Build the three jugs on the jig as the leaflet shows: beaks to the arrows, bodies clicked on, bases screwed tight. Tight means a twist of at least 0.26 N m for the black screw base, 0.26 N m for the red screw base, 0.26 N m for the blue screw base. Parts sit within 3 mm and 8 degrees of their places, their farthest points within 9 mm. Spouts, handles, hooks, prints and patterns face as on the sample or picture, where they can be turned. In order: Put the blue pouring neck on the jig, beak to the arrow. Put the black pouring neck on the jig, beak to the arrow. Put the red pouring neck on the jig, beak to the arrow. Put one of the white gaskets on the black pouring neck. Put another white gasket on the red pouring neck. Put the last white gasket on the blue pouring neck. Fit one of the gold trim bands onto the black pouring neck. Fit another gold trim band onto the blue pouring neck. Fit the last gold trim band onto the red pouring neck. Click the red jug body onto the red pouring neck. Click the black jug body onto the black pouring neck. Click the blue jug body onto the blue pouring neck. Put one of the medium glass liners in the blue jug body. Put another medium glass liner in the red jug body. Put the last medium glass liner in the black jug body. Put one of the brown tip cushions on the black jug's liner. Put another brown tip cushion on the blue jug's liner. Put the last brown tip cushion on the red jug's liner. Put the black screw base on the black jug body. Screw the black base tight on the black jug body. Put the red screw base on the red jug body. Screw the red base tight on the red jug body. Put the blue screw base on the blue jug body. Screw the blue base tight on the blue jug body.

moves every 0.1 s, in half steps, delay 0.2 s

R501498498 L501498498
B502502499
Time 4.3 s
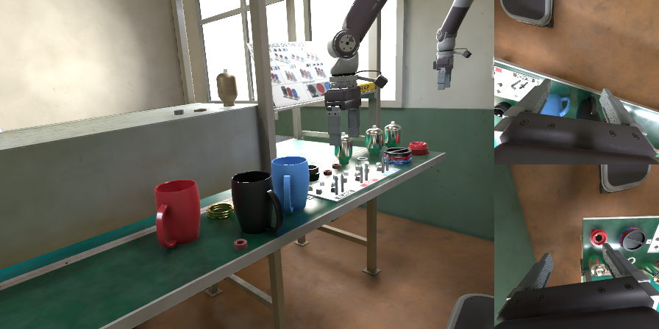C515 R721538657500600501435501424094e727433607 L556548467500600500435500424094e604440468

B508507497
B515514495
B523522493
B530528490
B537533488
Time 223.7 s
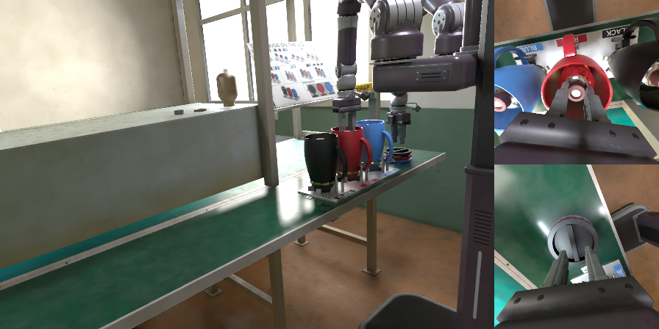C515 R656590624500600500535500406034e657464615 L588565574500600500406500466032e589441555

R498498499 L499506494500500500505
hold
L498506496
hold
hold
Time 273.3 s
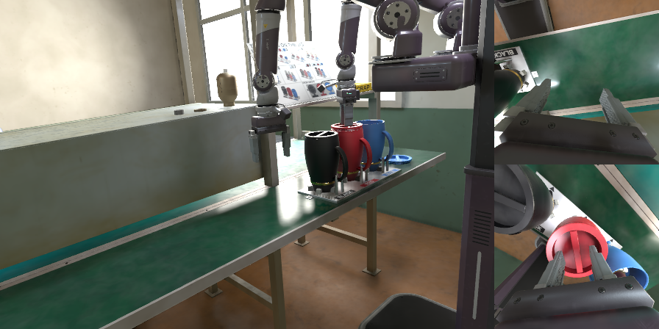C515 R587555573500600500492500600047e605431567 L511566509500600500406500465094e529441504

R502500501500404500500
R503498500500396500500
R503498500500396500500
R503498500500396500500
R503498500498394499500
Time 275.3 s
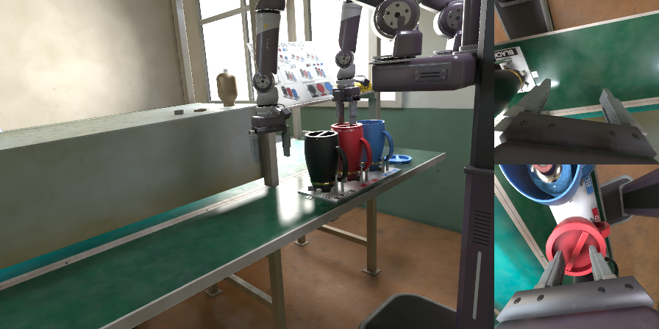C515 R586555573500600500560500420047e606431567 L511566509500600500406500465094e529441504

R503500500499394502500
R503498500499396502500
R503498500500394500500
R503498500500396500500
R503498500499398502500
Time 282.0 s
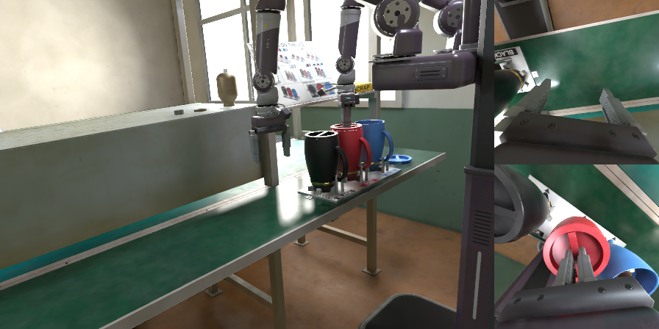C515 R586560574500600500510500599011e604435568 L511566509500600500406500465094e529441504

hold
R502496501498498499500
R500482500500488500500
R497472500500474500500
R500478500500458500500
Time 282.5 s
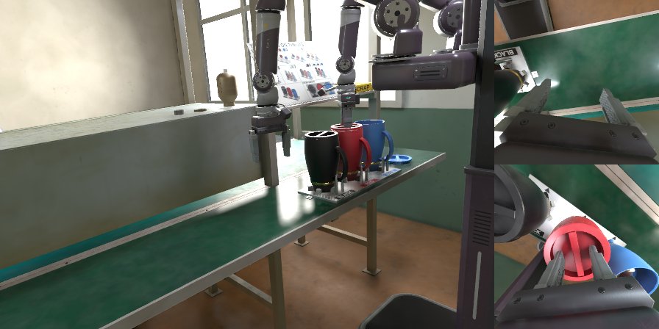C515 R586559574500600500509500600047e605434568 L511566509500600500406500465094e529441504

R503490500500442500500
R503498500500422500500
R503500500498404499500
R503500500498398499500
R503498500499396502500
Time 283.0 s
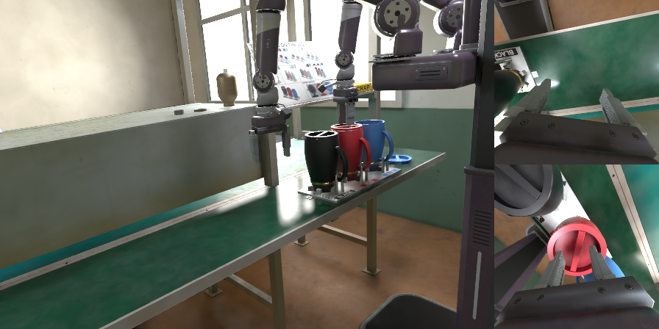C515 R586556574500600501464499593047e606432567 L511566509500600500406500465094e529441504

R503498500499394502500
R503498500500396500500
R503498500500394500500
R503498500500394500500
R503500500500396500500
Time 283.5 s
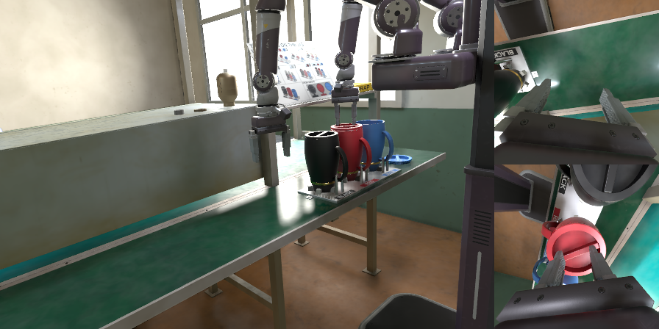C515 R586556574500600501401500514047e606432567 L511566509500600500406500465094e529441504

R502500501498396499500
R503498500498396499500
R503498500499396502500
R503498500499394502500
R503498500500394500500
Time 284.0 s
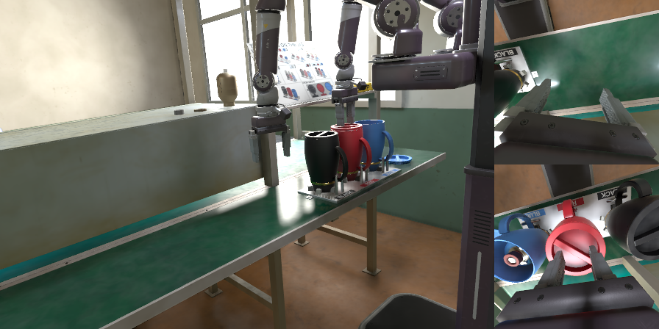C515 R586556574500600500433500426047e606432567 L511566509500600500406500465094e529441504

R503498500500394500500
R503498500500396500500
R503498500500396500500
R503500500500394500500
R504500501500394500500
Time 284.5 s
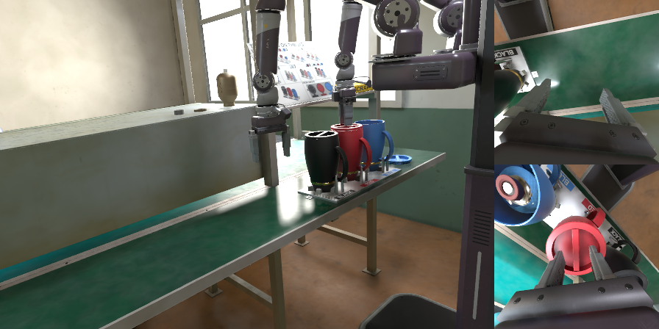C515 R586556574500600500515500401047e606432567 L511566509500600500406500465094e529441504

R504498501500396500500
R503498500500396500500
R503498500500396500500
R503498500500394500500
R503498500500396500500
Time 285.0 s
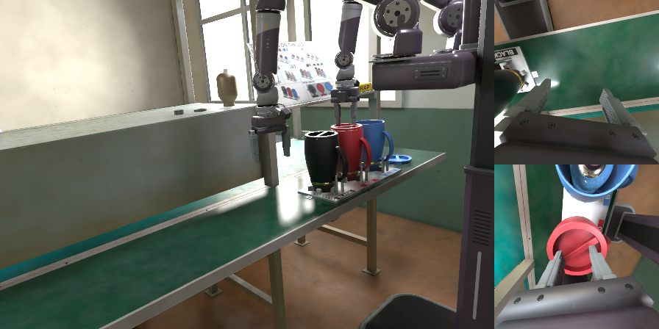C515 R586556574500600500590500457047e606432567 L511566509500600500406500465094e529441504

R503500500497396500500
R503500500497396500500
R503498500500402500500
R503500500502412501500
R503512500500438500500
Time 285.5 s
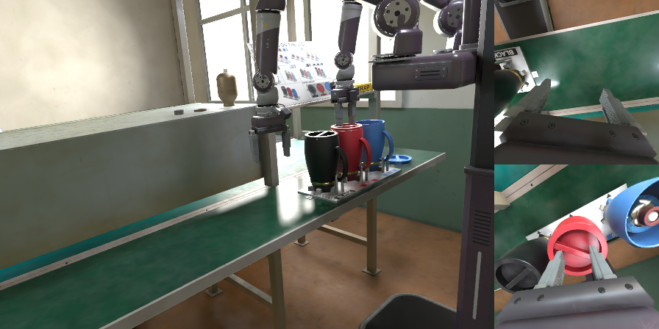C515 R586556574500600500586500551047e606432567 L511566509500600500406500465094e529441504

R503522500500464500500
R502518501499484502500
R503508500499492502500
R503502500
hold
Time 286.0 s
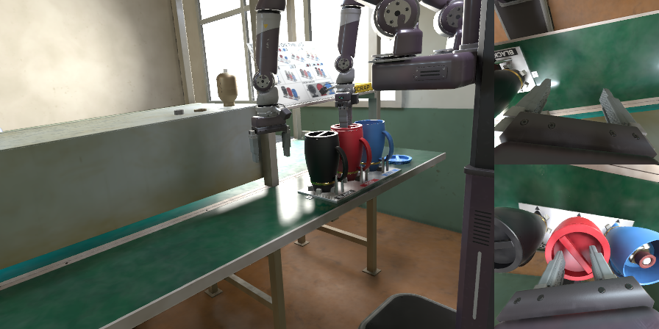C515 R586559574500600500551500586047e604435568 L511566509500600500406500465094e529441504

hold
R503498500500500500460
R503498500500500500460
R503498500500500500462
hold
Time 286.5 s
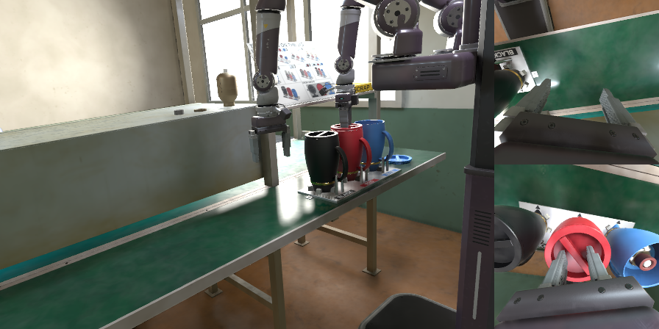C515 R586560574500600500549500587024e604436568 L511566509500600500406500465094e529441504

hold
hold
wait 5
R502498501502526501508
R503498500502556501500
R503498500500580500500
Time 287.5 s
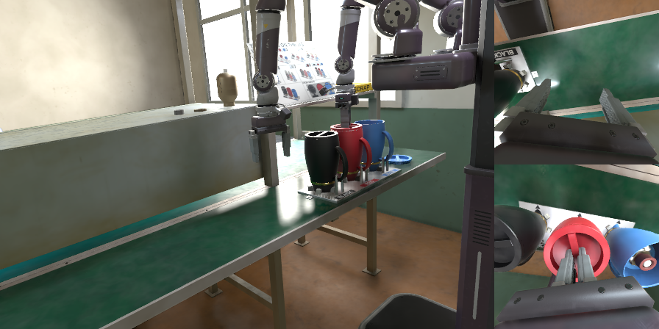C515 R586560574500600500551500586011e604436568 L511566509500600500406500465094e529441504

R502498501500596500500
R503498500500604500500
R503498500501606498500
R501498498501606498500
R501498498500606500500
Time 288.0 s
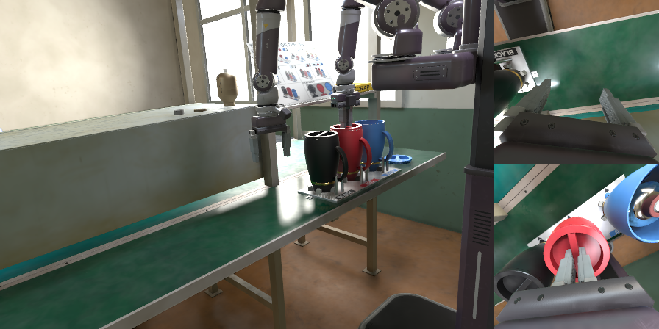C515 R586560574500600500598500520012e604436568 L511566509500600500406500465094e529441504

R503498500500606500500
R503498500500608500500
R503498500500606500500
R501498498500606500500
R500498500500606500500
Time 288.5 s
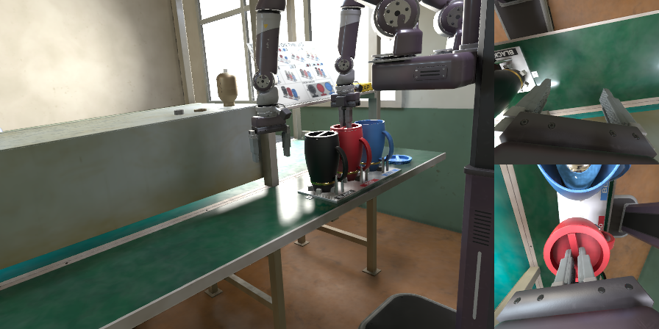C515 R586560574500600500563500422012e604436568 L511566509500600500406500465094e529441504

R500498500500606500500
R502498501500606500500
R503500500502606501500
R503500500502606501500
R502498501499604502500
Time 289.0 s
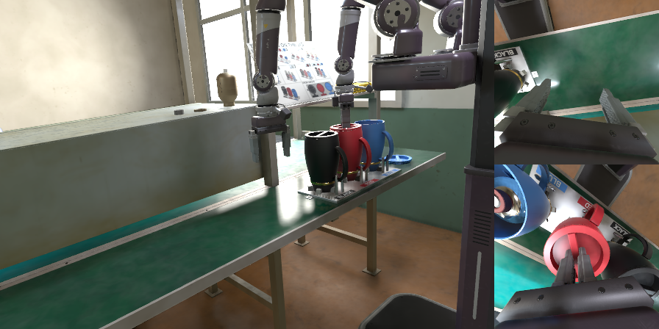C515 R586560574500600500479500402012e604436568 L511566509500600500406500465094e529441504

R502498501499606502500
R503498500502602501500
R503500500502586501500
R503498500500564500500
R503498500499544502500
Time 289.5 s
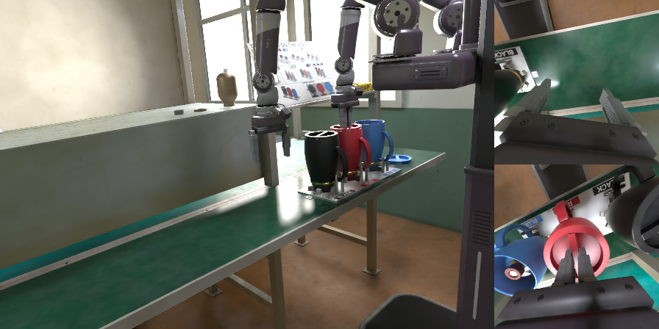C515 R586560574500600500406500467012e604436568 L511566509500600500406500465094e529441504

R503498500499530502500
R501498498500524500500
R501498498500524500500
R501498498500518500508
hold
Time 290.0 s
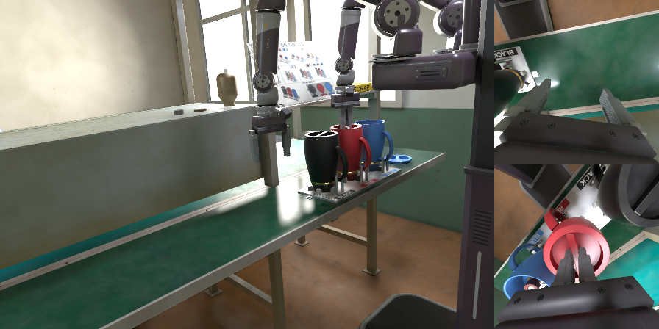C515 R586560574500600500400500492014e605436568 L511566509500600500406500465094e529441504

hold
hold
hold
R501498498499498502510
R501498498499488502504
R503500500500486500500
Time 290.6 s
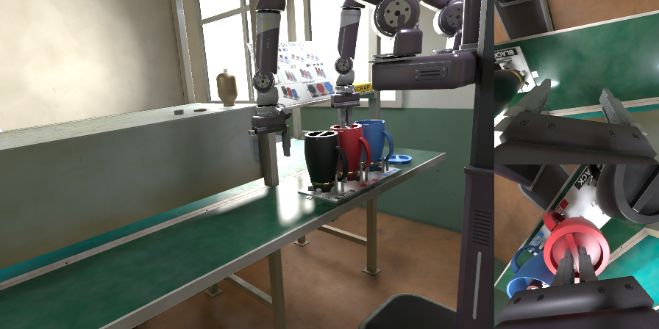C515 R586560574500600500400500494014e604436568 L511566509500600500406500465094e529441504

R504500501500490500500
R503498500500494500500
R503498500
hold
R503500500500500500482
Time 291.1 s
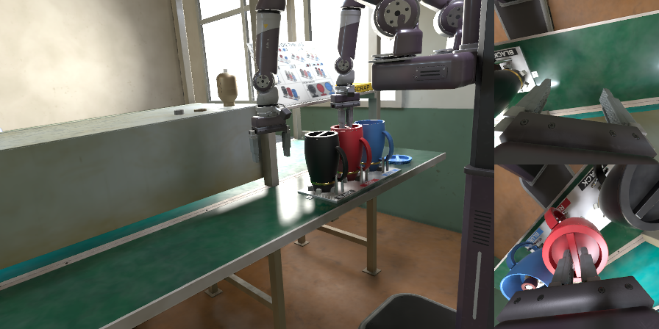C515 R586560574500600500401500484018e605436568 L511566509500600500406500465094e529441504

hold
hold
hold
R503498500
R503494500500498500500
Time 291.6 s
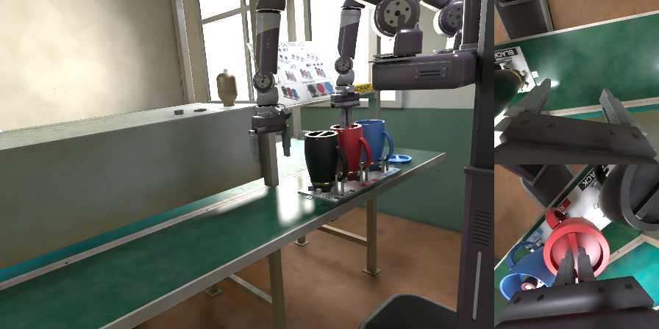C515 R586560574500600500401500484011e604436568 L511566509500600500406500465094e529441504

R503492500500494500500
R506490499
R507490498500496503500
hold
hold
hold
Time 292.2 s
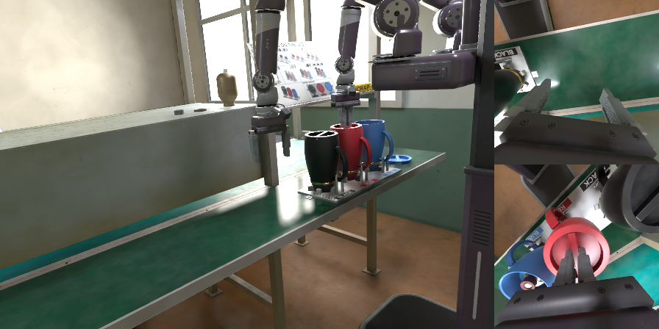C515 R586560574499600500402499481011e605435568 L511566509500600500406500465094e529441504

hold
hold
hold
R504494498500502500500
R504496498500504500500
R506498499500504500500
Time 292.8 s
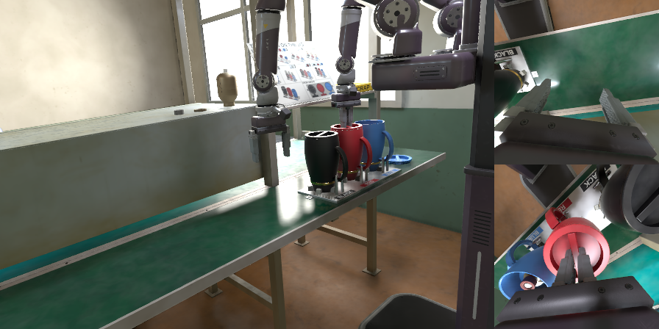C515 R586560574499600500402499481011e605435568 L511566509500600500406500465094e529441504

R504500501
R503500500
hold
R503500500
hold
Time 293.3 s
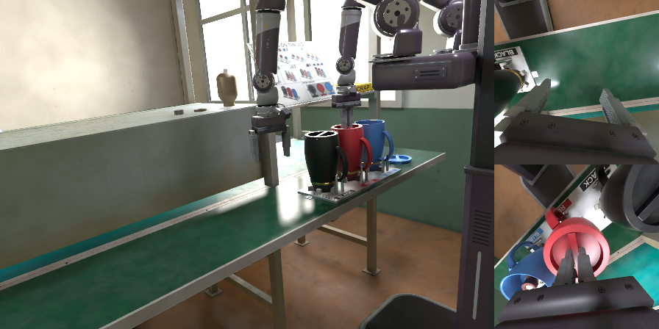C515 R586560574499600500401499483011e605436568 L511566509500600500406500465094e529441504

hold
hold
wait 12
R503500500500500500523
hold
hold
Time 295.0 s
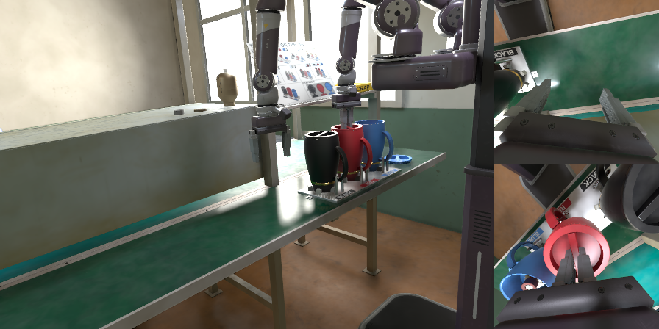C515 R587560574499600500401499483011e605436568 L511566509500600500406500465094e529441504

hold
R503494500
R503480500
R506466502
R519462512500504500500
R538468526500506500500
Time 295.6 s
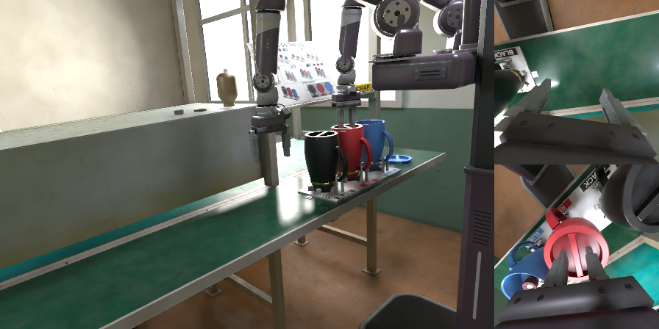C515 R587559574499600500401499483034e605435568 L511566509500600500406500465094e529441504

R562482544500510500500
R581494558500514500500
R589500564500516500500
R592502564500516500500
R591504563500516500500
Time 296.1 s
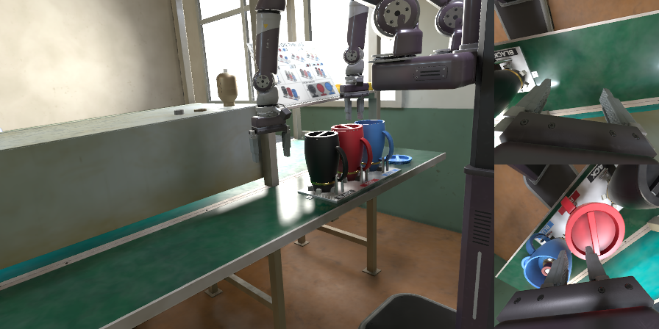C515 R598553582499600500400499490034e614428575 L511566509500600500406500465094e529441504

R591504563500516500500
R592506564500516500500
R593510562501516498500
R591520563500516500500
R586534559500514500500
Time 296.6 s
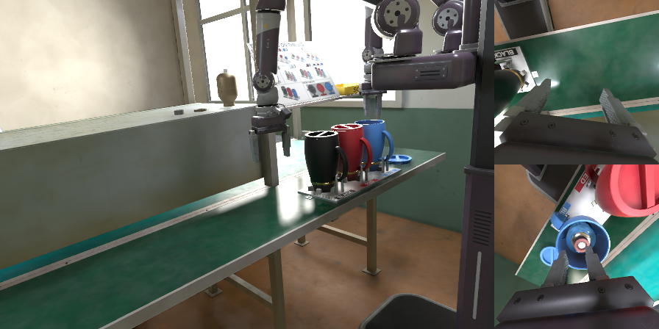C515 R624554602499600500400499506034e634428594 L511566509500600500406500465094e529441504

R573556549500512500500
R562576541500510500500e539574574 Le501500498
R551588536500510500500e536586569
R545592534502510501500e531592558
R542594531503508500500e534594545 Le499500502
